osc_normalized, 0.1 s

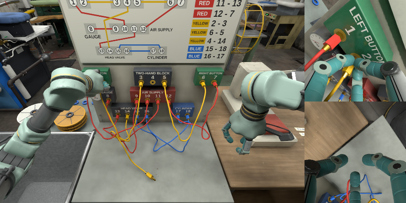R 403 -291 1100, 5 -13 -99, -33 93 -14, 28, tips 0 -22 147, 19 11 147, -19 11 147. L 632 214 1193, 85 -1 -52, 52 -2 85, 3, tips 0 6 143, 10 -4 147, -11 -2 147. Base. Head 0 40. Camera 108 -1 1535, 76 0 -65, 0 -100 0

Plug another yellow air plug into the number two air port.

[0.000, 0.000, 0.000, 0.000, 0.000, 0.000, 0.61, 0.000, 0.000, 0.000, 0.000, 0.000, 0.000, 0.000, 0.000, 0.000, 0.017, -0.003, -0.004, 0.000, 0.000, 0.000, 0.89, 0.000, -0.006, -0.002, -0.007, 0.003, -0.007, 0.002, 0.003, -0.006, 0.000, 0.000, 0.000, 0.000, 0.000]
